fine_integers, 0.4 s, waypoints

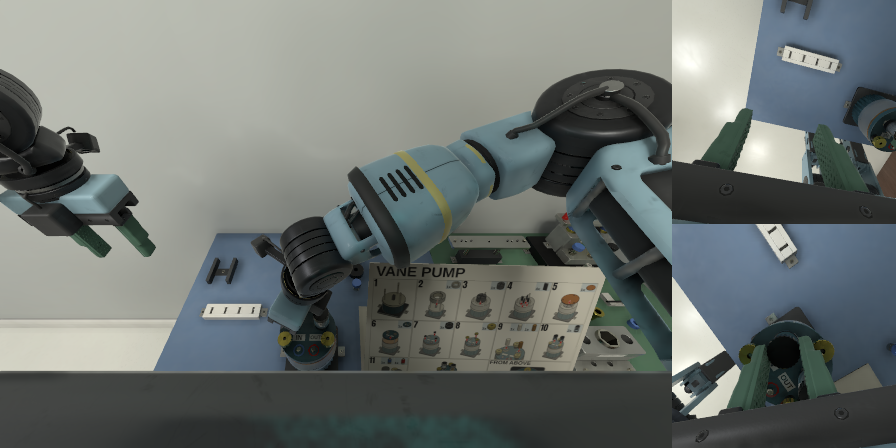R 289 80 193, 11 27 -96, 93 -37 1, 30. L 327 331 328, 0 0 -100, 2 -100 0, 60. Base. Head 0 46. Camera 94 0 622, 70 0 -72, 0 -100 0
28894,7991,19268,-24494,-16602,-3666,2958,32744,33079,32843,31402,267,21,6015,0,0,0,0,8003

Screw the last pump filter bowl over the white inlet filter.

28783,8007,18878,-24415,-16515,-3632,2566,32694,33066,32874,31402,268,21,6015,-4,7,0,0,7909
